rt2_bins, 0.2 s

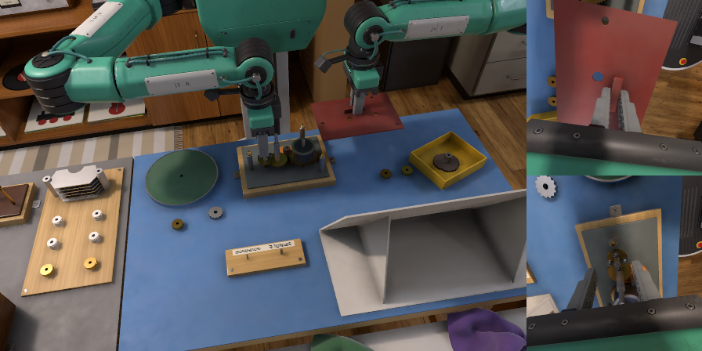R 469 -48 113, 0 -1 -100, -100 -2 0, 48. L 398 182 120, 0 1 -100, -100 -3 0, 12. Base. Camera 1145 -76 784, -65 2 -76, 11 99 -7

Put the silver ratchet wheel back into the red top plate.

0 143 109 135 128 128 128 144 138 86 155 128 128 128 255 128 128 128
